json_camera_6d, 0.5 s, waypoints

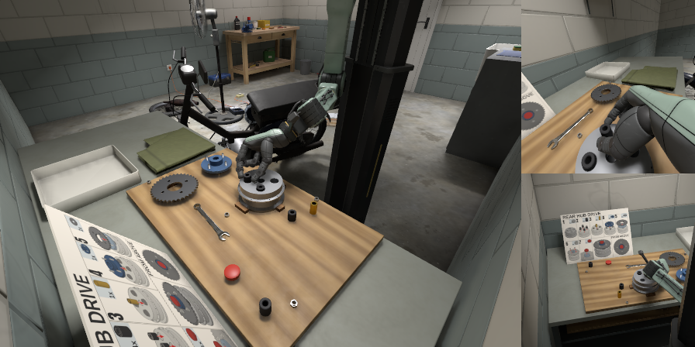R -37 5 757, -31 95 -8, -87 -25 42, 15, tips 20 32 148, 21 78 150, 8 54 76, -13 51 68. Base. Camera 534, -2 -83 -56
{"arm": {"position": [-0.037, 0.005, 0.757], "rotation": [-0.376, -0.202, -0.904, -0.871, -0.254, 0.419], "gripper": 0.015, "thumb": [0.020, 0.032, 0.148], "index": [0.021, 0.078, 0.150], "middle": [0.008, 0.054, 0.076], "ring": [-0.013, 0.051, 0.068]}, "base": [0.000, 0.000, 0.000]}

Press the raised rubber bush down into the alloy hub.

{"arm": {"position": [-0.036, -0.011, 0.748], "rotation": [-0.389, -0.133, -0.912, -0.862, -0.297, 0.411], "gripper": 0.017, "thumb": [0.019, 0.031, 0.148], "index": [0.020, 0.080, 0.150], "middle": [0.008, 0.054, 0.085], "ring": [-0.013, 0.049, 0.078]}, "base": [0.000, 0.000, 0.000]}
